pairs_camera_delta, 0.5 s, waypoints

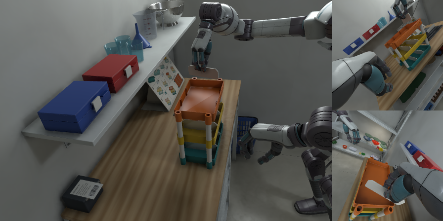R 171 -203 1178, 11 86 50, -62 45 -64, 0, tips 21 49 152, 33 68 155, 8 68 154. L 291 147 823, -11 76 64, 78 47 -42, 20, tips 22 -38 153, 34 -78 154, 9 -78 154. Base. Camera 883, -12 -82 -55

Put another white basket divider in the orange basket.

R: position x=-32 y=+99 z=-111 rotation rx=-1.7 ry=-17.6 rz=-6.9 thumb thumb_x=+2 thumb_y=+16 thumb_z=-6 index index_x=-2 index_y=-9 index_z=-3 middle middle_x=+0 middle_y=-8 middle_z=-3 | L: position x=+0 y=+0 z=+0 rotation rx=+0.1 ry=+0.0 rz=+0.1 grip=+1 thumb thumb_x=+0 thumb_y=+0 thumb_z=+0 index index_x=+0 index_y=+0 index_z=+0 middle middle_x=+0 middle_y=+0 middle_z=+0 | base forward=+0 left=+0 turn_left=+0.0
